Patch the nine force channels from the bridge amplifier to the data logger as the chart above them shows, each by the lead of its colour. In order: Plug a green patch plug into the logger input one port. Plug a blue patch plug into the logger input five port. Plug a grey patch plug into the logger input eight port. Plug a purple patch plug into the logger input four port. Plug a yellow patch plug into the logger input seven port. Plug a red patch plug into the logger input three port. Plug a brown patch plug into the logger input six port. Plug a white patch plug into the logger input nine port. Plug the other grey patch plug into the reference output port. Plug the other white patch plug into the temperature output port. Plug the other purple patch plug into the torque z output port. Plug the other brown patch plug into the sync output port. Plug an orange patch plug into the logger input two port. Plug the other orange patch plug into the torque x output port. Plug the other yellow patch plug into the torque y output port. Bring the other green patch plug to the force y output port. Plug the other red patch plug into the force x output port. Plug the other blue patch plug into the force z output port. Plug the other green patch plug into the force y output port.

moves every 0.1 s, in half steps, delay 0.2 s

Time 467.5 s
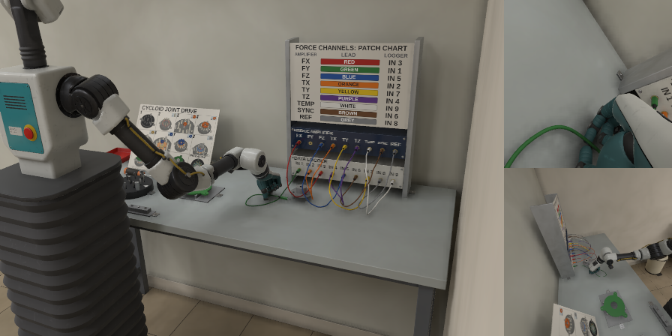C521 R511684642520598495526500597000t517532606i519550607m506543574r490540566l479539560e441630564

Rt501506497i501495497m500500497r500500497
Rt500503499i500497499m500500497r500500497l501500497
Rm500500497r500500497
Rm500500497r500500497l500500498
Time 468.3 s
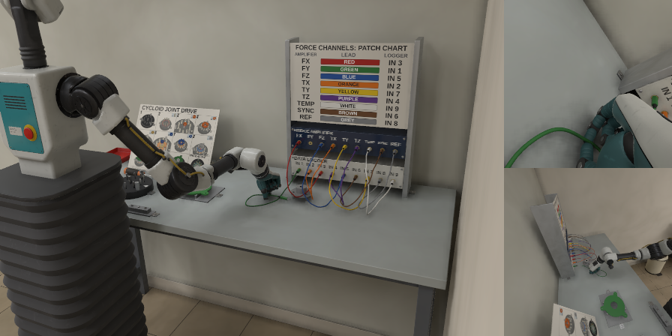C521 R511683641520598494526500597000t518535606i520549607m506544566r490541559l479540554e441630563

R494452505l500501499
R494440505500498500500m500501500
R491428509500490500500m500500501
R483426512500482500500
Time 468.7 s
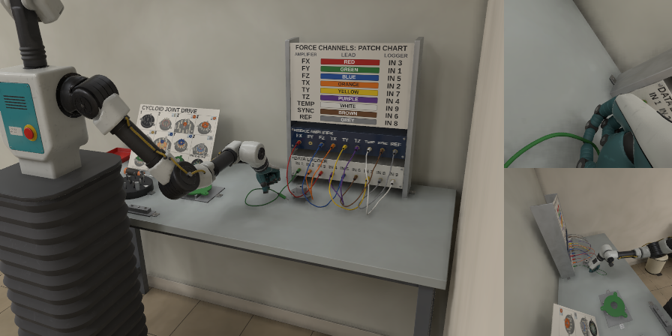C521 R510676642520598494526500597000t517535606i521549607m506544564r490542558l478541552e442629562

R477434516500476500500
R475448516500474500500
R475462516500472500500
R473472516500472500500
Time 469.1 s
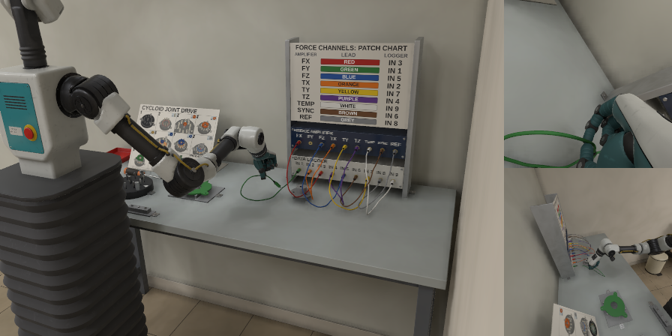C521 R507664644521598497514500599000t517535606i521549607m506544565r490542558l478541552e446625560

R473482516500472502500
R473484516500472502500
R473486516500472500500l500500501
R473488514500472500500
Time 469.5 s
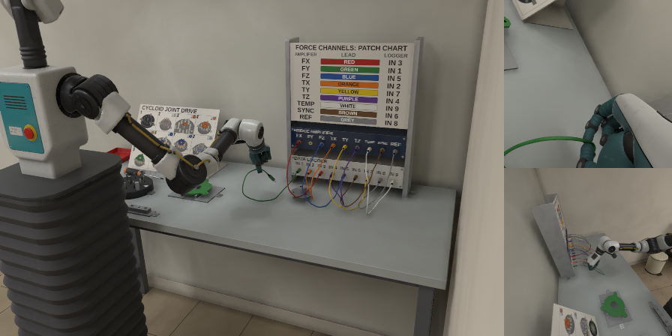C521 R502659648521598501493500600000t517535606i521549607m506544565r490542558l478541552e448623561

R473492514500472500500
R473494514500472500500
R475494512500476500500
R481496510500482502500
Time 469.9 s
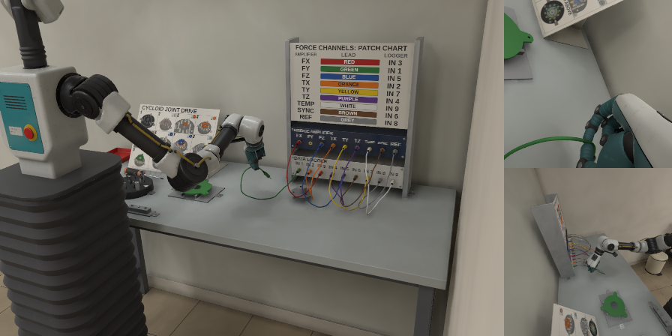C521 R498658651521598505474500597000t517535606i521549607m506544565r490542558l478541553e449623564

R488496505500490502500
R494496503
hold
hold
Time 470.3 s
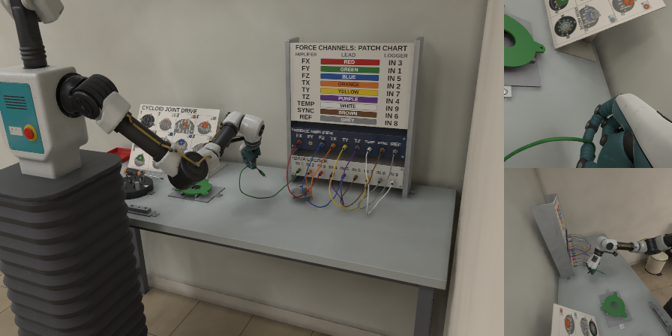C521 R495658653519598507466500594000t517535606i521549607m506544565r490542558l478541553e448623566

R496500498500494498500
R494504497500488498500
R490508497500480500500
R490512497500476500500
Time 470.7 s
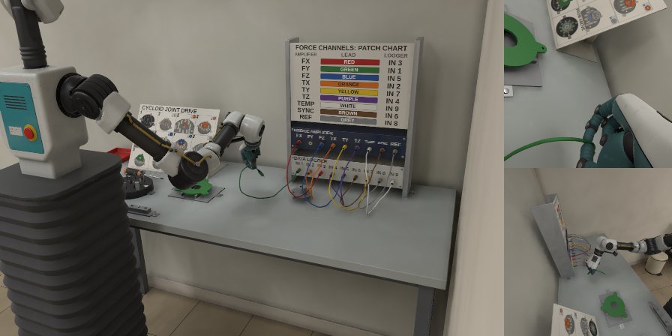C521 R495658653520598508462500593000t517535606i521549607m506544565r490542558l478541553e449623566

R489514495500474500500
R488514495500472500500
R488512495500472500500
R487514493500472500500
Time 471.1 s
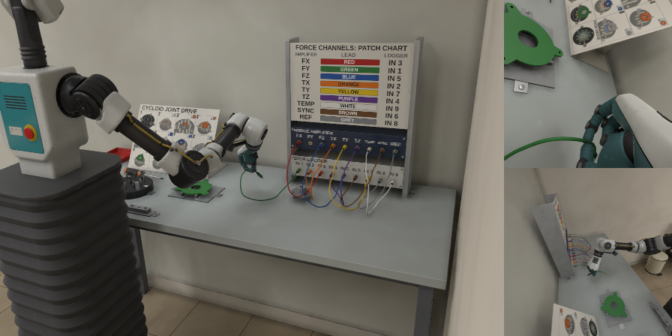C521 R493662652518598511447501585000t517535606i521549607m506544565r490542558l478541553e449622568

R489516491500474500500
R489516491500474500500
R489514491500472500500
R489516487500472500500
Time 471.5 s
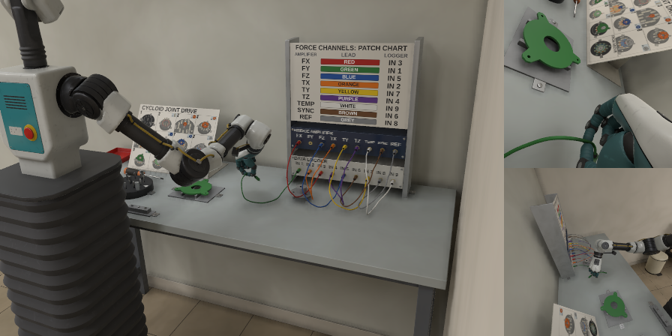C521 R492665651516598514434501575000t517535606i521549607m506544565r490542558l478541553e449622569

R491516485500472502500
R492518483500472500500
R492518483500474500500
R492518479500474500500
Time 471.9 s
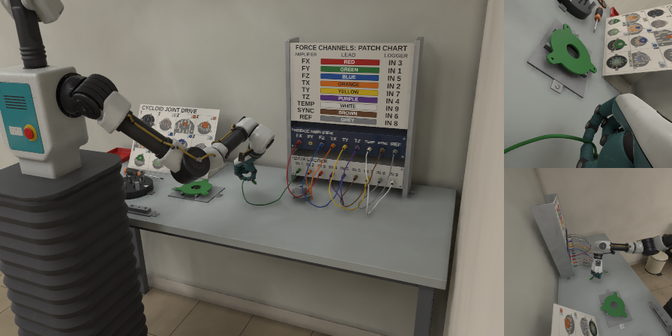C521 R490669649513598516421500561000t518535606i521549607m506544565r490542558l478541553e450621572

R494518474500472500500
R495518472500472500500
R497520470500474500500
R497520466498474500500
